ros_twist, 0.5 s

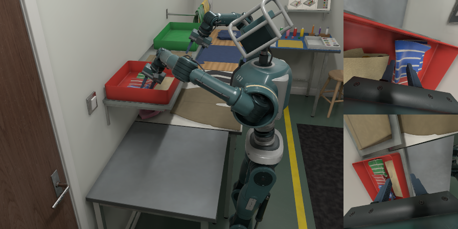R 385 -239 514, 44 0 -90, -90 0 -44, 50. L 585 -28 394, 49 0 -87, 87 1 49, 31. Base. Camera 87 1351 1095, 22 -83 -51, -97 -24 -3

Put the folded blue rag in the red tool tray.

right_twist: {linear: {x: 0.000, y: 0.000, z: 0.000}, angular: {x: 0.00, y: 0.00, z: 0.00}}
right_gripper: {position: 0.050}
left_twist: {linear: {x: -0.026, y: 0.001, z: 0.075}, angular: {x: 0.00, y: 0.03, z: 0.00}}
left_gripper: {position: 0.041}
cmd_vel: {linear: {x: 0.000, y: 0.000}, angular: {z: 0.000}}
